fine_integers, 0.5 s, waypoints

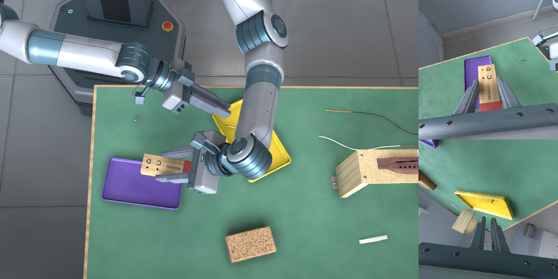R 530 437 75, 9 86 -50, -95 -7 -30, 14. L 699 313 80, -6 -66 -75, -100 5 3, 45. Camera 1007 367 1115, -35 4 -93, -12 99 8
52951,43719,7530,-17056,13336,6598,1376,69877,31285,7986,17522,-18201,6302,4461

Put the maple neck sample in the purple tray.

49764,36417,12048,-17342,13188,6547,1376,72418,25958,6273,17297,-17885,7077,3460
